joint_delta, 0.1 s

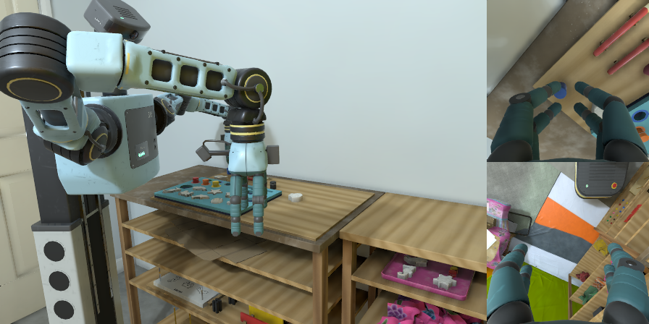R joints -27 122 30 113 117 -78 -54, 414 -287 214, 0 -1 -100, 0 100 -1, 112, tips 19 -66 131, 19 66 131, -19 66 131, -19 -66 131. L joints 33 102 -63 53 -64 74 -125, 225 767 79, 0 -1 -100, 26 -97 1, 19, tips 18 17 131, 19 -17 131, -19 -17 131, -19 17 131. Torso joints 659. Base. Camera 480 -914 452, -12 97 -22, 99 11 -4

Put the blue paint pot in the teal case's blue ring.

R491507503491503503496500i500500500m500500500r500500500 L499493509493491506502501t500500500i500500500m500500500r500500500 B474517490
